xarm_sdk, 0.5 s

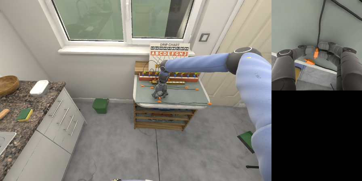R 858 -210 854, 0 0 -100, 29 -96 0, 7, tips 0 -16 158, 15 13 160, -15 15 160. Base. Camera 139 -5 1712, 68 2 -73, 2 -100 0
arm.set_servo_cartesian([857.7, -210.0, 853.9, -179.8, -0.1, 16.6])
arm.set_gripper_position(39)
arm.move_thumb(0.0, -15.6, 158.4)
arm.move_index(15.2, 13.3, 159.8)
arm.move_middle(-15.2, 14.6, 159.8)
base.move(0.0, 0.0, 0.0)

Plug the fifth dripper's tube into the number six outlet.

arm.set_servo_cartesian([857.2, -209.9, 853.8, -179.7, 0.0, 16.6])
arm.set_gripper_position(35)
arm.move_thumb(0.0, -17.9, 158.3)
arm.move_index(15.2, 5.9, 159.7)
arm.move_middle(-15.2, 15.5, 159.8)
